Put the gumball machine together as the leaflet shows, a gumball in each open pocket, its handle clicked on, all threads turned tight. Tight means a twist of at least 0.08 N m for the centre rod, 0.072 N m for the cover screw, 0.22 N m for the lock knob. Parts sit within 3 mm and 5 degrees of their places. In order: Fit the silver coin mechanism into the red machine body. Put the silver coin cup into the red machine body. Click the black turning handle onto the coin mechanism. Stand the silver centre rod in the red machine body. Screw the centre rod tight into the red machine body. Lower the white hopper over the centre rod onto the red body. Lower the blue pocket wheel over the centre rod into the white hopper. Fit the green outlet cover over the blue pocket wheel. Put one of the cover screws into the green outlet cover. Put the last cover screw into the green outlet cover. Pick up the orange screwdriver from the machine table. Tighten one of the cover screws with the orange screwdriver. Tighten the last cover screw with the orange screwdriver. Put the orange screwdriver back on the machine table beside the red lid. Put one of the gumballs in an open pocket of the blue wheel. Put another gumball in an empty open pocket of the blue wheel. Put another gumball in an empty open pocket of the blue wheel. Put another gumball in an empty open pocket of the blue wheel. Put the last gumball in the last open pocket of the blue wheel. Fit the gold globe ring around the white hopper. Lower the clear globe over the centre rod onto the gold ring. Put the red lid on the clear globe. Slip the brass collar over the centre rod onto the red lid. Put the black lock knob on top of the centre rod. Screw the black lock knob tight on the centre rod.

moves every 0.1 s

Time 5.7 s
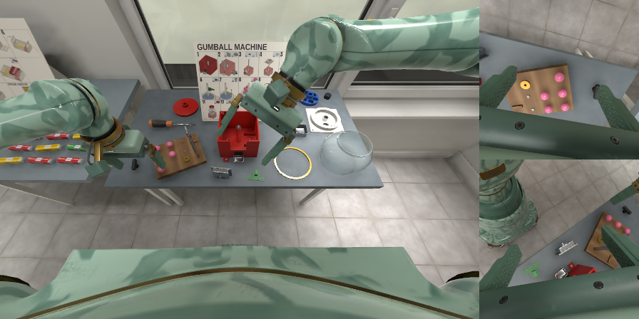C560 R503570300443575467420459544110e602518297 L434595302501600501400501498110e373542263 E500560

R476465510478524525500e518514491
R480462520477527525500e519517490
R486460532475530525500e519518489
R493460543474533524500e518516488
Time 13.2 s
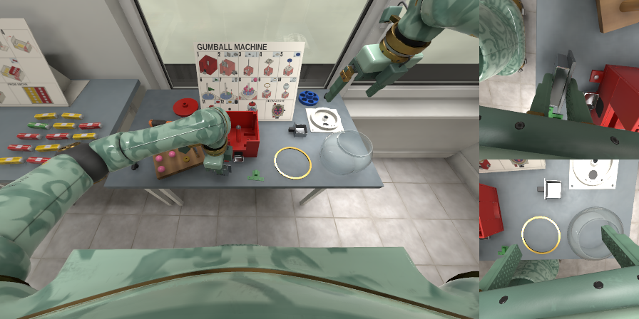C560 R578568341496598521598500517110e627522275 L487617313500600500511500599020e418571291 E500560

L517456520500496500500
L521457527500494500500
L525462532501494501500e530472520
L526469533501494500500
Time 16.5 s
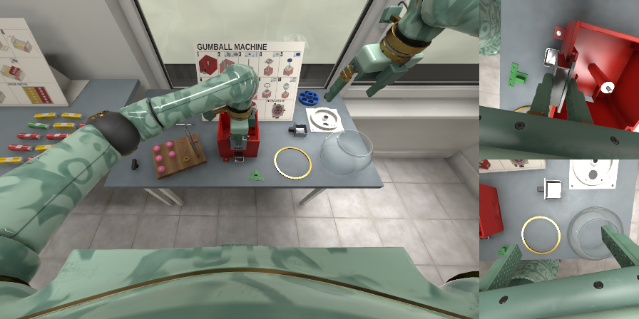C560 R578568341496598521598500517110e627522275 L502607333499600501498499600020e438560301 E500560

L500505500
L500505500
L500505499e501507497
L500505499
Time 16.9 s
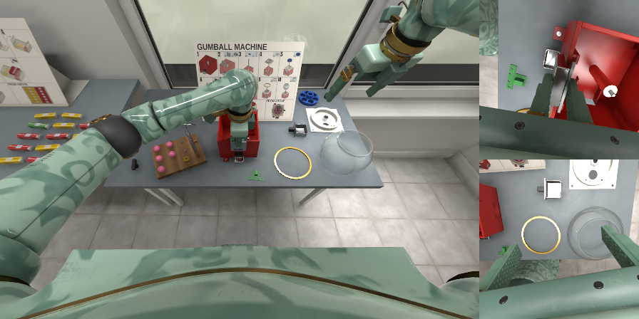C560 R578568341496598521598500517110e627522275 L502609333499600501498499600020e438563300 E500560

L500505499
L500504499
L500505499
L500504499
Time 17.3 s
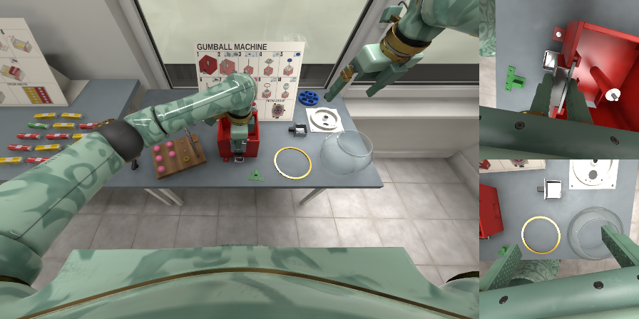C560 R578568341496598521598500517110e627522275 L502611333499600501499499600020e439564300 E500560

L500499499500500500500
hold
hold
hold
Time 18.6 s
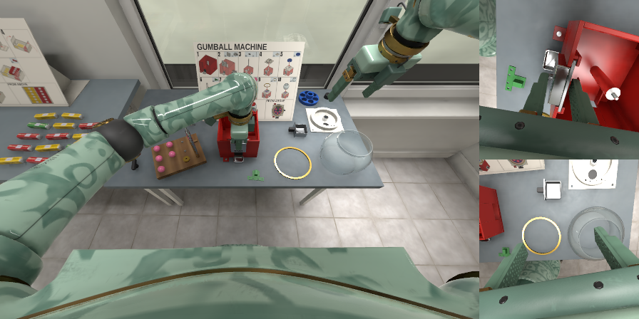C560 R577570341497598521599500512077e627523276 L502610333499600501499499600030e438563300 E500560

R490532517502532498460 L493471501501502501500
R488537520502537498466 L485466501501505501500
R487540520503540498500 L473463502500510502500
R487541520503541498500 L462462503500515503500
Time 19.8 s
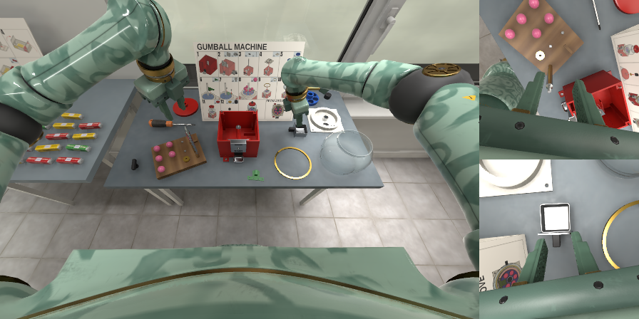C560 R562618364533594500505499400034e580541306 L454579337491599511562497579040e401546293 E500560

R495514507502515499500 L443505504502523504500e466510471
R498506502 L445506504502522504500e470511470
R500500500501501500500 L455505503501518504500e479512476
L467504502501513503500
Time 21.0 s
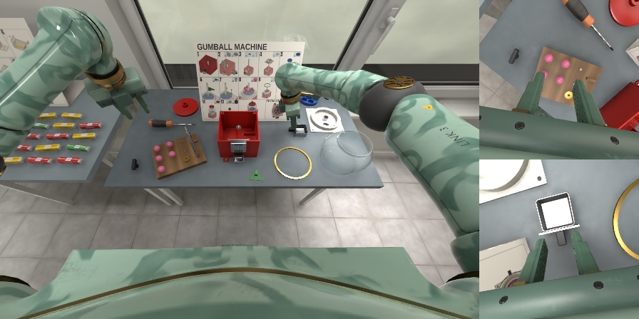C560 R561624366534594497492500400034e572546306 L427582340490598518586500551040e387553279 E500560

R501519499500499500500
R500519499
R500518499
R500515500
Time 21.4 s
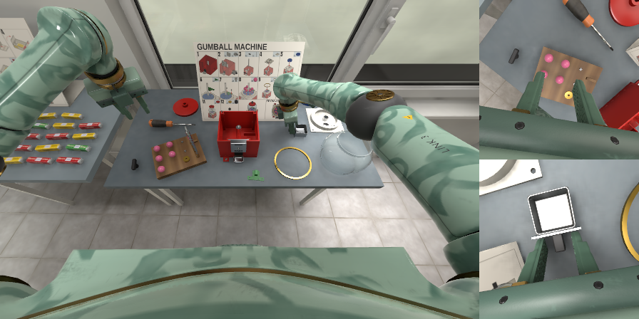C560 R561632366534594497492500400034e568552305 L427582340490598518586500551040e387553279 E500560

R500509500501499500500
hold
hold
hold
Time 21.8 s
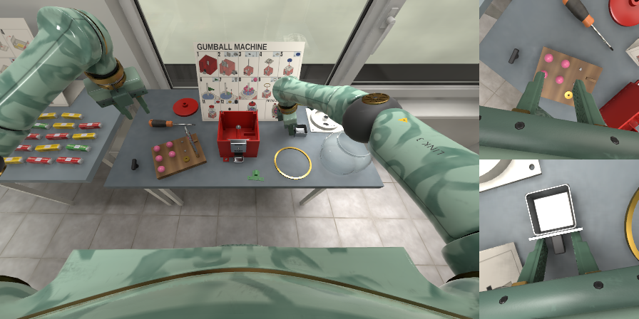C560 R561633366534594498493500400034e567553305 L427582340490598518586500551040e387553279 E500560

R500499500500500500466
hold
hold
hold
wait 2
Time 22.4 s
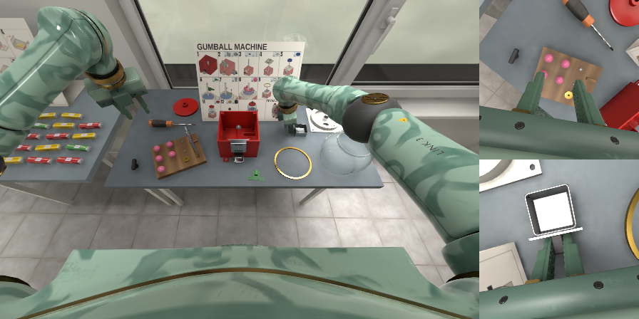C560 R561633366534594498493500400013e567553305 L427582340490598518586500551040e387553279 E500560

R500488499
R499476498500503500500e513481504
R499471493500515500500
R497475486499528500500
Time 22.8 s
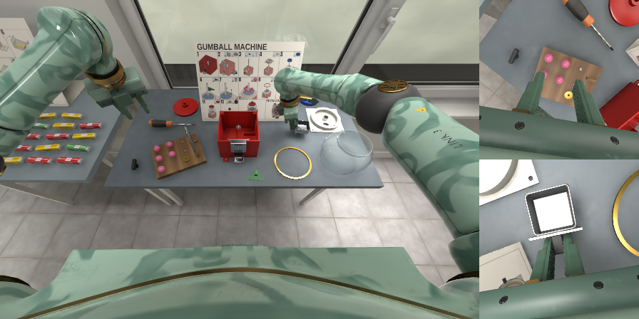C560 R561625364533594494480501402013e571547306 L427582340490598518586500551040e387553279 E500560

R494482482499537500500
R493489481499540500500
R492494482499542500500
R492496484499541500500
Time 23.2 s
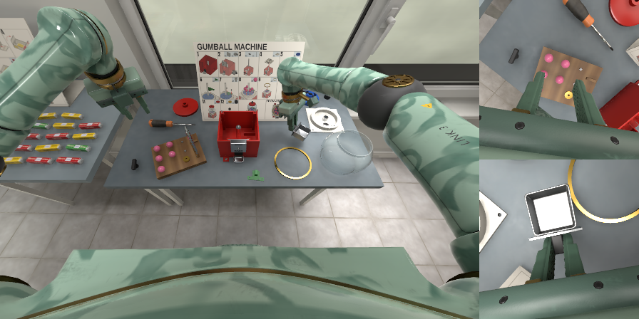C560 R558621358526594479436501423013e571545306 L427582340490598518586500551040e387553279 E500560

R491498486499541500500
R491499487500541500500e506497500
R491500489500541501500e510496501
R491500491500541501500
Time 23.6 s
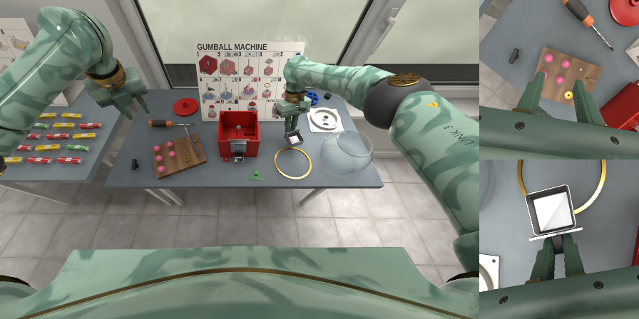C560 R554621353507594468402501479013e573545306 L427582340490598518586500551040e387553279 E500560

R490501493499541501500
R490502495499541501500
R489503497500541501500
R490502498500541500500
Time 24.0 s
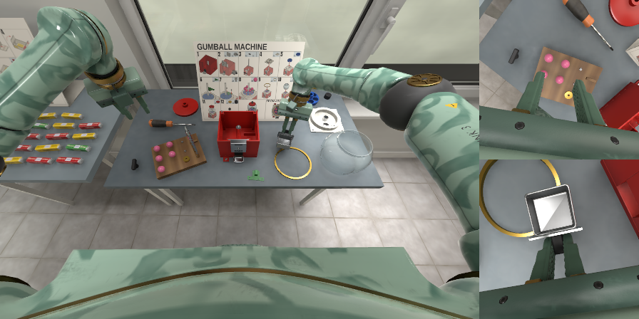C560 R550622351490594468405500530013e580544305 L427582340490598518586500551040e387553279 E500560

R490502499500541500500
R490503499500540501500
R490504500500541501500
R491503500500540501500
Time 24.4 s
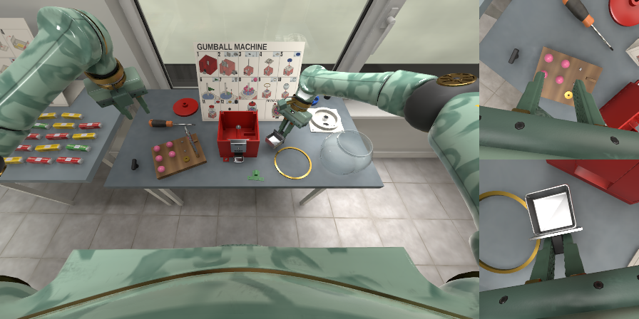C560 R545624351473594481444500583013e590542303 L427582340490598518586500551040e387553279 E500560

R491503500500540501500
R492503500500540501500
R493502501500534500500
R495502500500525500500
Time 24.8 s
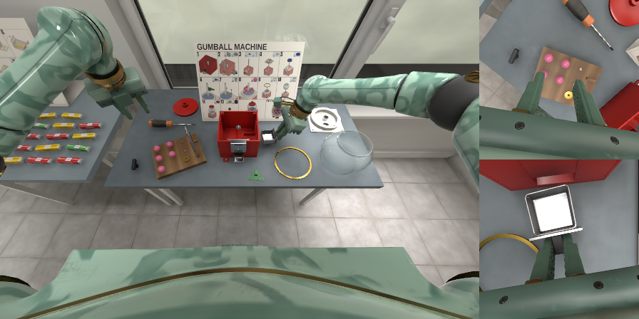C560 R542626351467594496488500599013e597539300 L427582340490598518586500551040e387553279 E500560

R497500500500513501500
R499500500500505501500
R500499500500501500500
hold
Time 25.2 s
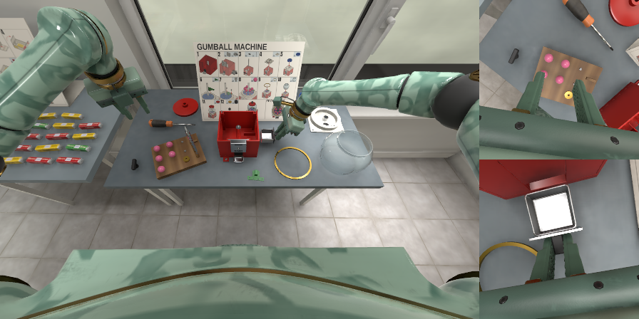C560 R541626351466594501500499600013e597538300 L427582340490598518586500551040e387553279 E500560

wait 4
R500499499
hold
hold
hold
R499500499
R497502499
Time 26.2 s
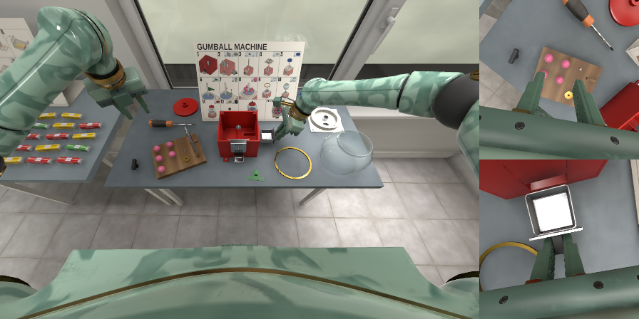C560 R541626351466594500500499600013e597538300 L427582340490598518586500551040e387553279 E500560

R496503499
R496504500500501500500
R496504500
R497504499
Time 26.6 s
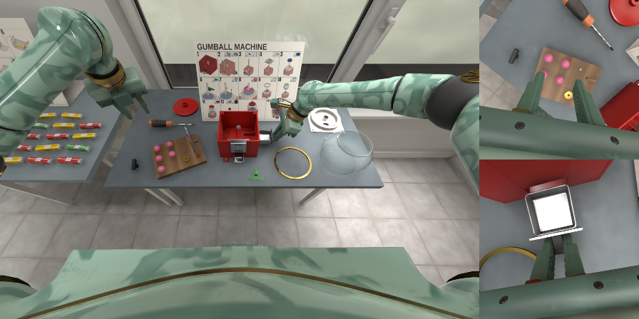C560 R539628351467594500501500600013e596539301 L427582340490598518586500551040e387553279 E500560

R497504499
R497504500
R497504500500500499500
R497504500
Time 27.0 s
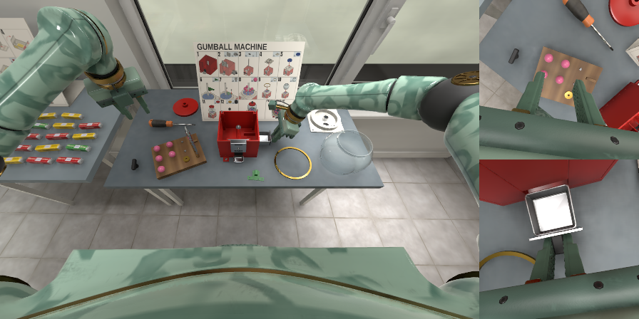C560 R538630351467594500501500600013e594541301 L427582340490598518586500551040e387553279 E500560

R496502499
R495500499
R494499499
R494500499
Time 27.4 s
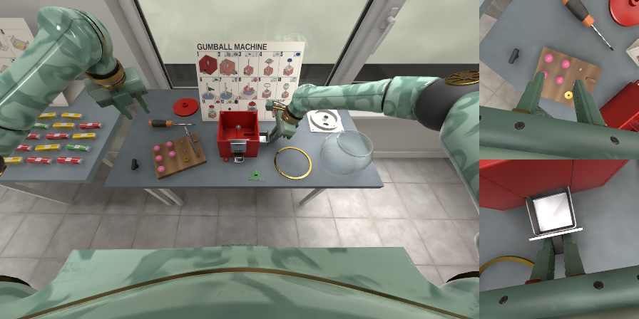C560 R536631351467595501501500600013e593541302 L427582340490598518586500551040e387553279 E500560

R494500500
R494499500
R494499500
R494499499
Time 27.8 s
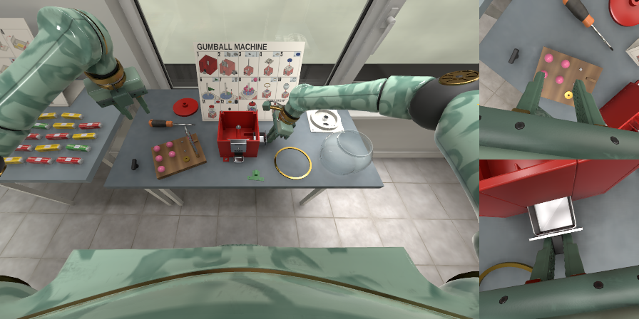C560 R534631351467595500501500600013e591541302 L427582340490598518586500551040e387553279 E500560

R494499499
R494499499
R494499500
R494500500
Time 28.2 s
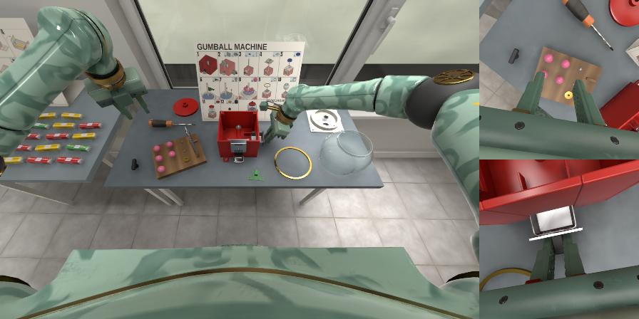C560 R531631351467595501501500600013e589541303 L427582340490598518586500551040e387553279 E500560

R494500500
R494499499
R494499499
R494499499
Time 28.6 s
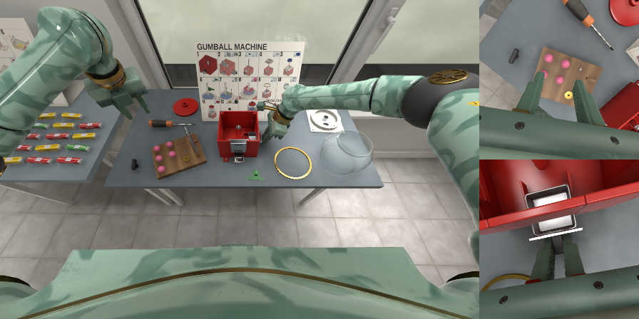C560 R528631351467595500501500600013e588541304 L427582340490598518586500551040e387553279 E500560

R494499500
R494500500
R494500500
R494500499
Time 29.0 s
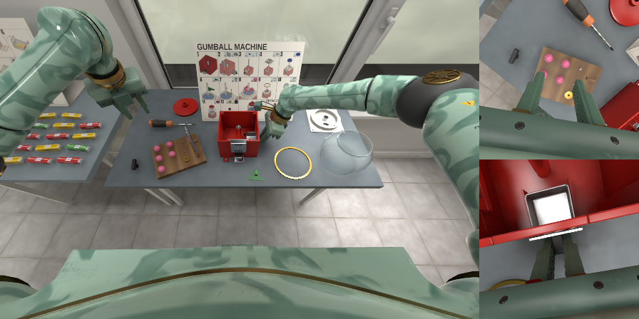C560 R526631351467595500501500600013e586542304 L427582340490598518586500551040e387553279 E500560

R494500499
R494500499
R495500500
R500499500
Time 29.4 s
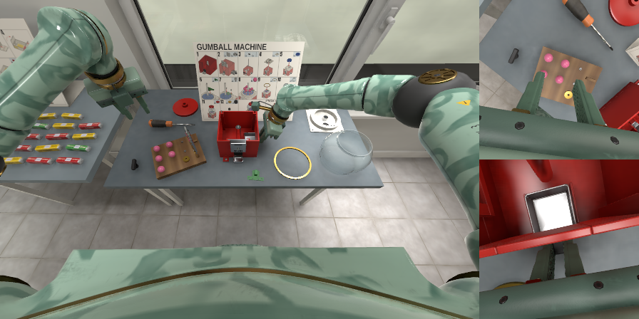C560 R524631351468595500500500600013e584542305 L427582340490598518586500551040e387553279 E500560

hold
hold
hold
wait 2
R500500500500500501517
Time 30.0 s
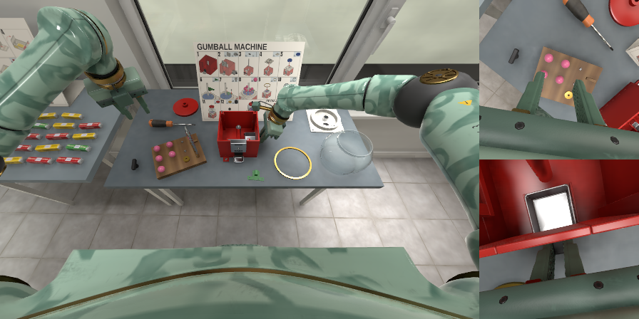C560 R525631351468595500501500600013e585542304 L427582340490598518586500551040e387553279 E500560

hold
hold
hold
R503496499 L498503498499497498528
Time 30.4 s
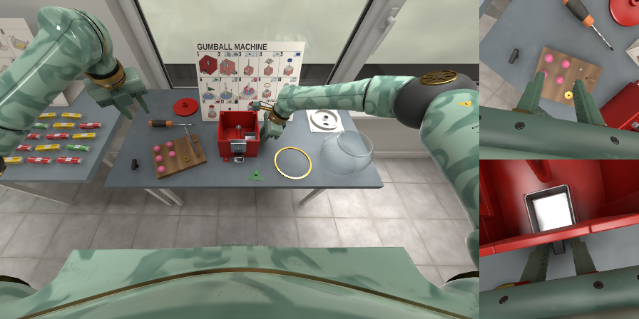C560 R525631351467594500501500600030e585542304 L427582340490598518586499551040e387553279 E500560

R509487499 L494511494497491493500
R516477499500498500510 L489520489495485487500
R519467498500491500500 L485526485493479482500
R519465497501482500500 L482530484491475479500
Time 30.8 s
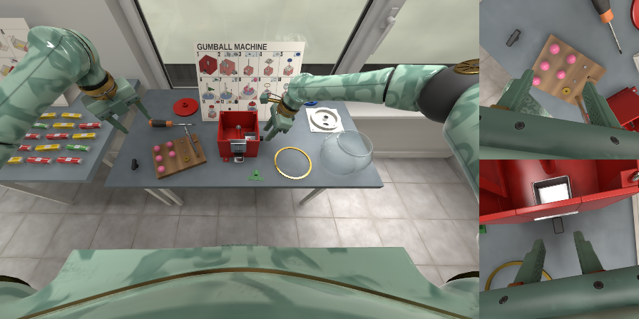C560 R530623351467594499496500600040e591537303 L423589336503599511573490567068e383556272 E500560

R518471495502471501500 L481532484491474478500
R517479493502464501500 L482532484491474478500
R517484493502461501500 L482531484491474478500
R517486493502460501500 L481530485490474478500
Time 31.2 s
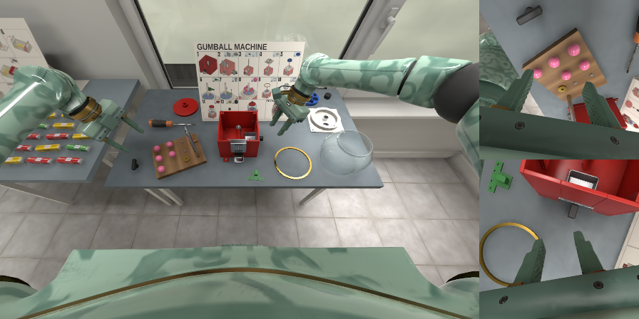C560 R539612349470594485446496584040e596535301 L414604329536593504533483593068e376559259 E500560

R517487493502460501500e497499501 L481530485491474478500e492508470
R516488493502461501500e496497502 L482529486491474479500
R516488493503461502500e497497502 L482530486491474479500
R516489494503461501500 L483527489492476480500
